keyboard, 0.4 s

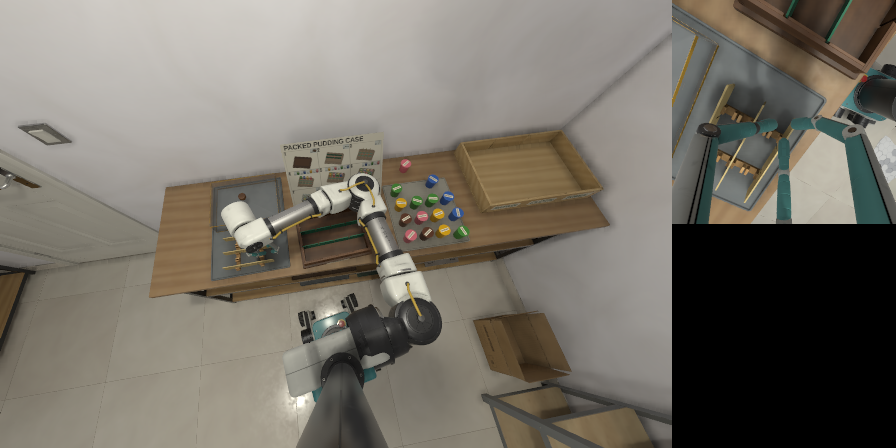R -268 878 268, 1 100 0, 19 0 -98, 21, tips 0 -17 199, 15 8 200, -15 9 199. Base. Camera 980, 0 92 39, 100 0 0

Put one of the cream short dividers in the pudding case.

> a66 f20 s31
